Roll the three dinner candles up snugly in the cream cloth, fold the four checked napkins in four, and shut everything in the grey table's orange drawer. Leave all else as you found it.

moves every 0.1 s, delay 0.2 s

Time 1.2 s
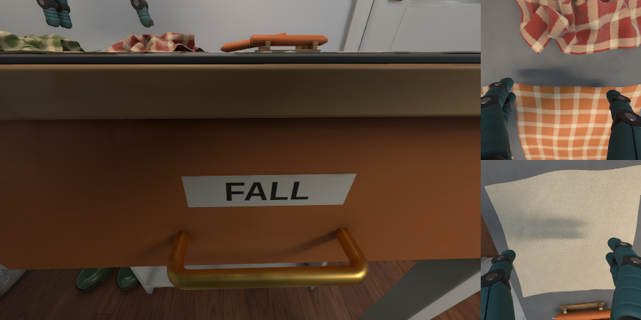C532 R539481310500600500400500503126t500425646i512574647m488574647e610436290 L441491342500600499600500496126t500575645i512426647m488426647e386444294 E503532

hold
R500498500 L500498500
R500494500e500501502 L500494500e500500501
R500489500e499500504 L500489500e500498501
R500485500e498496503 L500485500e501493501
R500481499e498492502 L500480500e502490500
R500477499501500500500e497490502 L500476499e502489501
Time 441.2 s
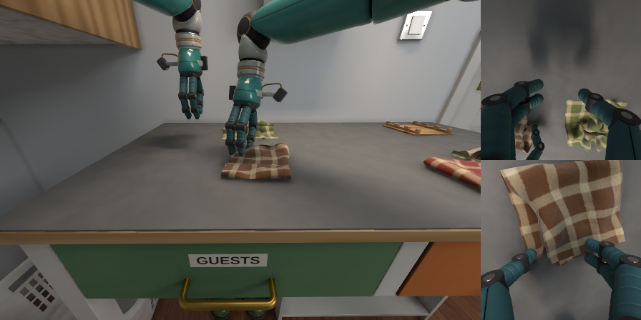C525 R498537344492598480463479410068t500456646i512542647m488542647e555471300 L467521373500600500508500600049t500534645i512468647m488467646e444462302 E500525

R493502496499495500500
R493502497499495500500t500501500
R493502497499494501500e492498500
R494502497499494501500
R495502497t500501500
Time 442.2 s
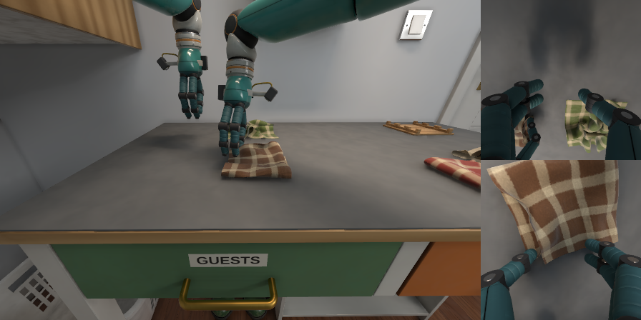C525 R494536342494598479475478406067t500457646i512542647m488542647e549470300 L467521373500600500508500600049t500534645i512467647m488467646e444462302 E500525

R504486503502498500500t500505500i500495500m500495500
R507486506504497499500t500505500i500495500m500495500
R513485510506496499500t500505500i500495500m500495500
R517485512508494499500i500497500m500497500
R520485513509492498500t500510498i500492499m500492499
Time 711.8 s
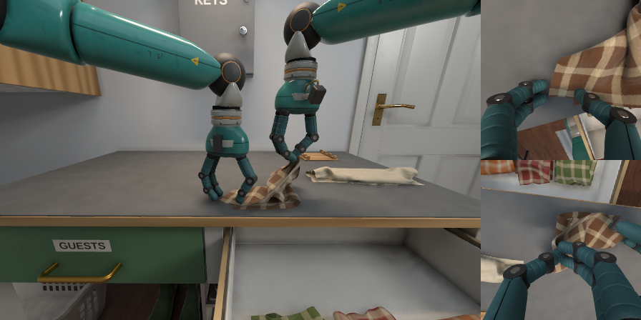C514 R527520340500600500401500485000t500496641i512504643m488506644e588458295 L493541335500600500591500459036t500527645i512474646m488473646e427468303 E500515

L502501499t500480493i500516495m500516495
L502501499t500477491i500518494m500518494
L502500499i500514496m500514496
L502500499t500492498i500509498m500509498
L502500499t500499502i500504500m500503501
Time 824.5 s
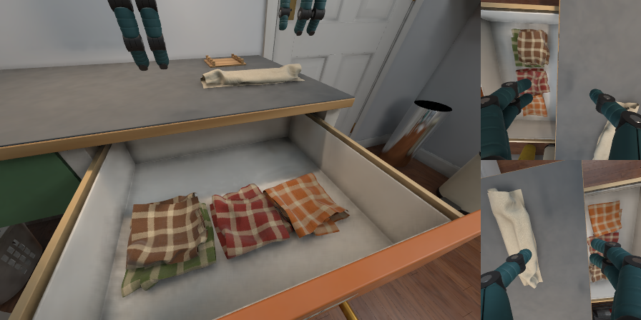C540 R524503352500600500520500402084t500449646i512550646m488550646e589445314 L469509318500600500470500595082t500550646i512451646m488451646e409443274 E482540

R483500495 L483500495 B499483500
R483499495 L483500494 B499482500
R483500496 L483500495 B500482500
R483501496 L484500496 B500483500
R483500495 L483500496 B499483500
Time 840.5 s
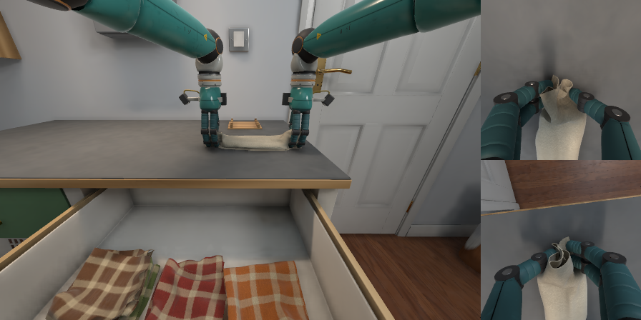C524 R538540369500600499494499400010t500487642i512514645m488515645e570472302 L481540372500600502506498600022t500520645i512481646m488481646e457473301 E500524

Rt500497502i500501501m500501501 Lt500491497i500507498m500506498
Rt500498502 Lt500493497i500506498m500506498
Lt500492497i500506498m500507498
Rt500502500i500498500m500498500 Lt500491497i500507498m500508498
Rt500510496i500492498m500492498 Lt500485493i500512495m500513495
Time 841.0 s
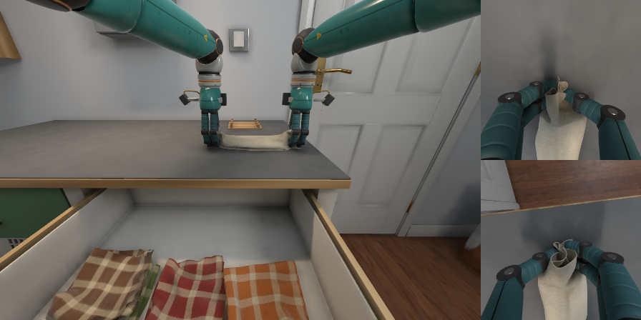C524 R539540369500600499494499400009t500487644i512513645m488514645e570472302 L481540372500600502506498600007t500511642i512488644m488486644e457473301 E500524

Rt500518491i500486495m500485494 Lt500485493i500513495m500513495
Rt500519490i500485494m500484493 Lt500486493i500513495m500513495
Rt500515492i500487494m500486494 Lt500486493m500513495
Lt500485493i500513495m500514495
Rt500515492 Lt500485492
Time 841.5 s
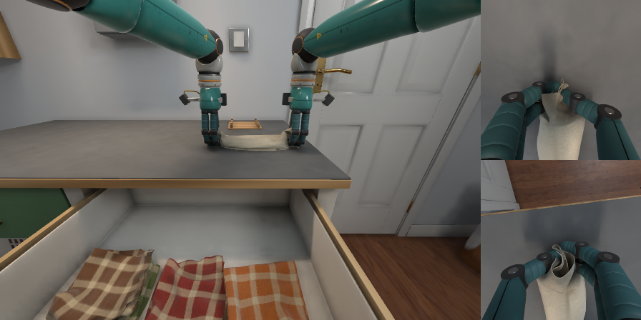C524 R538540370500600500494499400000t500494641i512508644m488508644e570472302 L481540372500600502506498600000t500507641i512492644m488490644e457473301 E500524

Ri500487494 Lt500484492i500514494m500514494
Lm500515494
hold
Lt500484491
Rm500486494 Lt500483491i500515494
Lm500515493
Lm500515493
Ri500486494 Li500515493m500515493
hold
Rt500516492
hold
Rt500516491 L499501500t500483490
Rt500516491m500485493
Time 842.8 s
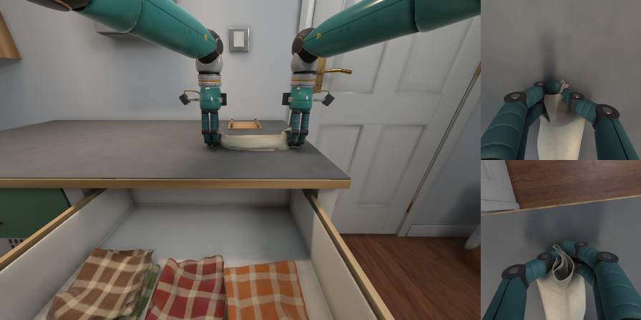C524 R538540370500600500494499400000t500494642i512507644m488508644e570472302 L481540372500600502506498600000t500506642i512493645m488492645e457473301 E500524

Ri500485493
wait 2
R500499500 L500499500
R500497500 L500497500
R499495500 L500495500
R499494500t500517491 L500494500
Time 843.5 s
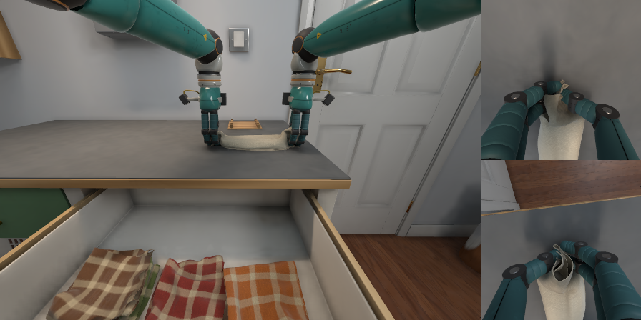C524 R538540369500600499494499400000t500495642i512507645m488508645e570472302 L481540372500600502506498600000t500506642i512493645m488492645e456473301 E500524

R500493500 L500493500
R500492500 L500492499
R499492500 L500492499
R499492499m500484493 L500492500
R500493499t500517490 L501492500
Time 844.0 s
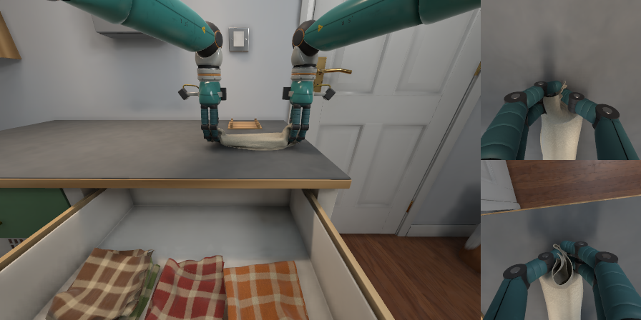C524 R538536369500600500494500400000t500495642i512507645m488508645e570470302 L481536372500600502506498600000t500506642i512493645m488492645e454470302 E500524

R500493500 L501492499
R499493500i500484493 L500494499
R499494500 L500494500
R500495499 L500495500
R500496499t500518490 L501497499
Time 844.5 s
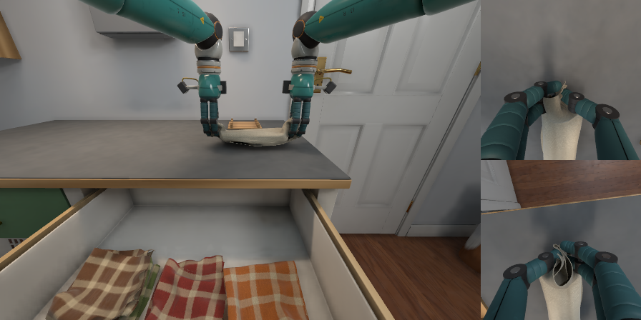C524 R538532369500600499494499400000t500495642i512507645m488508645e571468302 L481533372500600502506498600000t500506642i512493645m488492645e452468302 E500524

R500498500 L500498499
Rm500484492 L500499500
hold
Ri500484492
hold
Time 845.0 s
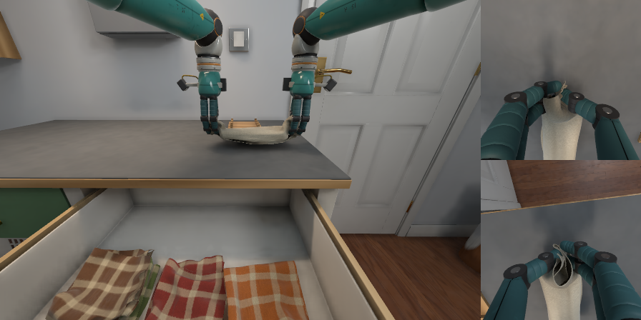C524 R538531369500600499494499400000t500495643i512507645m488508645e571467302 L481531372500600502506498600000t500506642i512493645m488492645e452467302 E500524

hold
R499498496 L499499496
R498497492 L498497492
R497496489 L496496489
R496496487500499500500 L496495487
R497495486 L496495485
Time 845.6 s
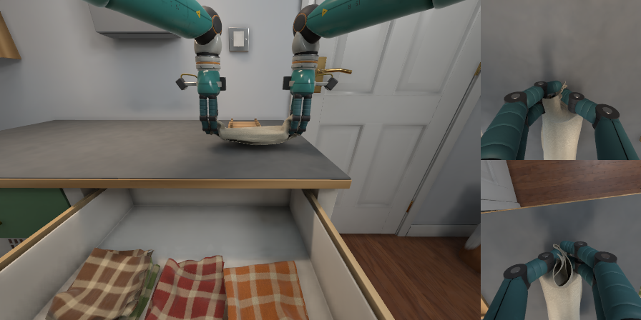C524 R537530367500600500494500400000t500495643i512507645m488508645e573467302 L481531370499600502506498600000t500506642i512493645m488492645e447466303 E500524

R496495485 L496495484499499499500
R495495484 L495495484
R495495484500499500500 L495495484
R496495483 L495495483
R495496483 L495496482499499500500
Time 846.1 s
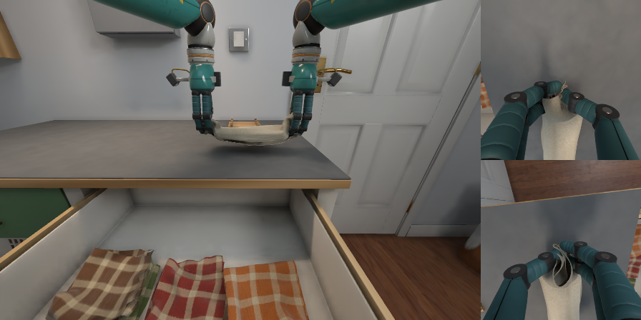C524 R535528360500600500495500400000t500495643i512507645m488508645e581465300 L479528362500600501505499600000t500506642i512493645m488492645e433463302 E500524

R495497483 L495497482
R494498483 L495498482e484493496
R494499483500499501500 L494499482499500500500e483493495
R494499482 L494499482
R494500482 L493501481
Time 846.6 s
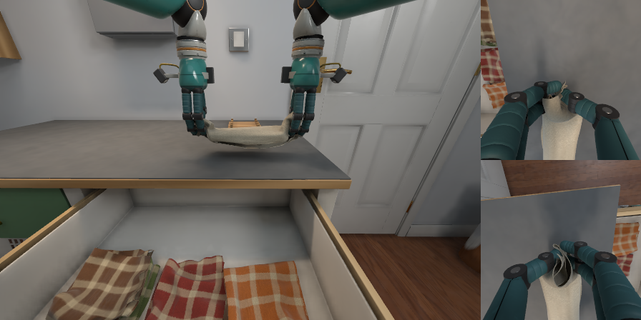C524 R532526350500600500496500400000t500495643i512507645m488508645e587463298 L476527352500600501504499600000t500506642i512493645m488492645e423459300 E500524

R492499482 L492499481499499500500
R491500481499499500500 L491500480
R491500481 L491500480
R491500480 L491500479
R490500479 L491500479
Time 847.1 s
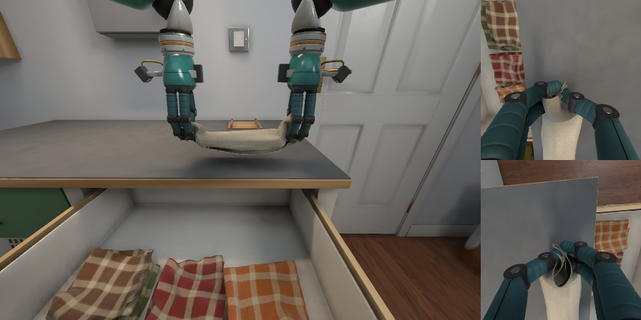C524 R528526339500600500497500400000t500495643i512507645m488508645e591462296 L471527341500600500503500600000t500506642i512493645m488492645e413457297 E500524

R489500479e500496500 L490500479499499500500
R489500480499499500500 L490500479
R490500480 L490500478
R490500479 L490500478
R490500479499500500500 L490501479
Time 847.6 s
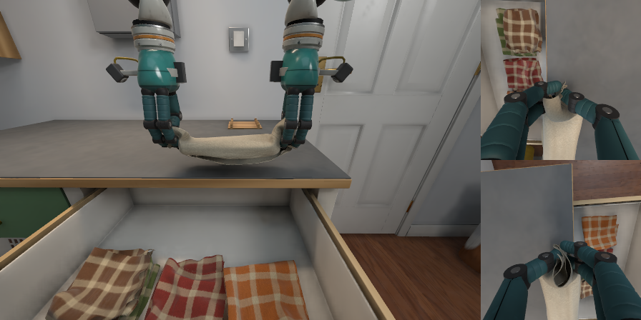C524 R523526328500600499498499400000t500495643i512507645m488508645e591461296 L466527329500600499502501600000t500506642i512493645m488492645e404456293 E500524

R490501480 L490501480499499500500
R491501481499499500500 L490501480e487494490
R491501482 L491500480
R492500482499500500500 L492500481499500500500
R492501482498500500500 L493501482
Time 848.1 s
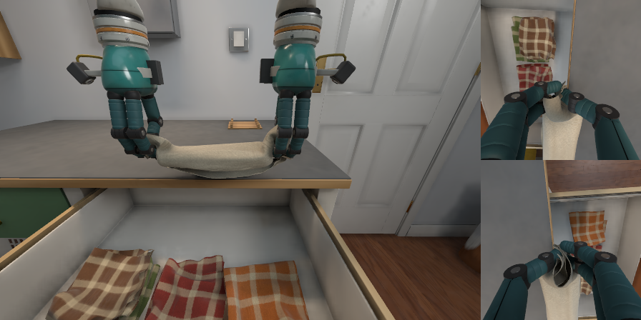C524 R518527317500600498499498400000t500495643i512507645m488508645e590461296 L461527318500600498501502600000t500506642i512493645m488492645e395454287 E500524

R493500484 L493501483499500500500
R494501484 L494501484498500500500
R494502485499500500500 L494502485
R495504486498500500500 L495504485498500500500
R495508486497499500500 L495508486498499500500
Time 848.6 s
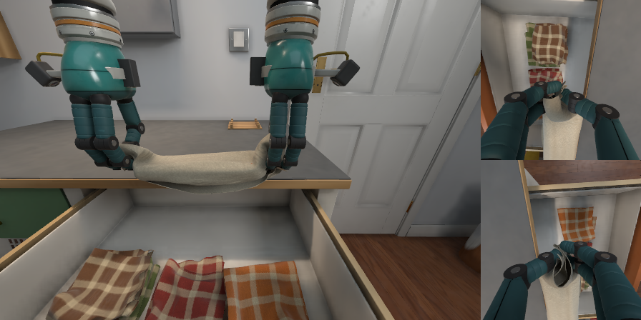C524 R514528308500600497499497400000t500495643i512507645m488508645e589462297 L457528308500600496501504600000t500506642i512493645m488492645e390453283 E500524

R495511487 L495510487498499500500
R495513488498500500500 L496512487497500500500
R495514488497500500500 L496514488497500500500
R496516489496500500500 L496517488497500500500
R496517489497500501500 L496517488497500500500
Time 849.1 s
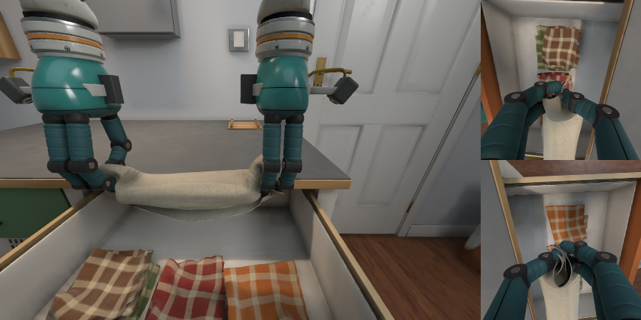C524 R511533301500600492500492400000t500495643i512507645m488508645e586465298 L454533301500600492500508600000t500506642i512493645m488492645e387455280 E500524

R497517489497500501500 L496517489497500500500
R498517489497500500500 L497517489497500500500
R498517490497500500500 L498517489497500500500e500506501
R498516490497500500500e496508501 L498516489497500500500
R498515489497500500500 L498515489497500500500
